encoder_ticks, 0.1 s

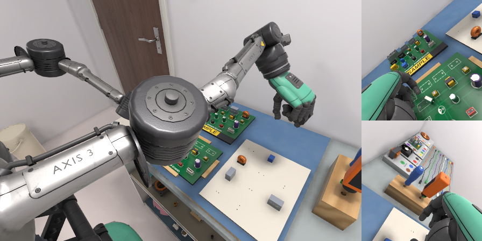R joints 89 15 -67 27 31 -99 96, 666 -351 209, 0 0 -100, -1 -100 0, 21, tips 15 21 124, 15 71 125, 7 44 74, -10 40 66, -21 39 59. L joints 88 17 -105 97 42 -68 91, 492 -57 83, -1 -3 -100, -100 8 1, 41, tips 15 -8 120, 16 -83 117, 6 -44 74, -10 -40 66, -21 -39 59. Torso joints 277. Base. Camera 216 -425 551, 51 57 -64, 69 -72 -10
3055,2223,1289,2350,2401,924,3136,21,15,21,124,15,71,125,7,44,74,-10,40,66,-21,39,59,3051,2245,852,3157,2532,1272,3086,41,15,-8,120,16,-83,117,6,-44,74,-10,-40,66,-21,-39,59,277,0,0,2048

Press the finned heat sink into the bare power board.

3054,2221,1289,2347,2401,926,3136,21,15,22,124,15,71,125,7,44,74,-10,40,65,-21,39,59,3056,2285,843,3151,2558,1394,2977,28,16,-17,106,17,-73,107,6,-44,74,-10,-40,66,-21,-39,59,278,0,0,2048
